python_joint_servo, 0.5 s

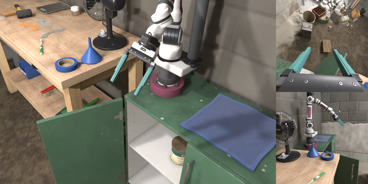R joints -30 -2 126 -57 30 -141, 395 137 1077, 67 1 -74, 29 -92 25, 80. Camera 816 633 1540, -55 -57 -60, -73 69 1
arm.servo_j([-0.526, -0.033, 2.202, -0.988, 0.519, -2.460])
arm.gripper.move(0.080)

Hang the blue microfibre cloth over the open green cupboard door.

arm.servo_j([-0.853, 0.228, 2.390, -1.081, -0.284, -2.414])
